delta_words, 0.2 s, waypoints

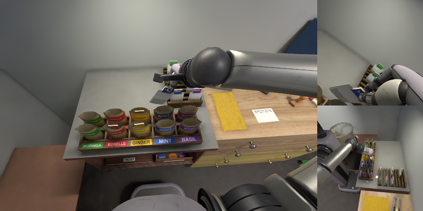R 34 351 295, -28 96 -2, 1 2 100, 0, tips 13 33 105, 15 44 106, 5 37 54, -8 35 48. Base. Head -4 57. Camera 594, 0 84 54, 100 0 0

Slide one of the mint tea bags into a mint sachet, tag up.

R down 3 tipnear 2 tipright 4t501511496i501489496m500500500r500499501 B500500500
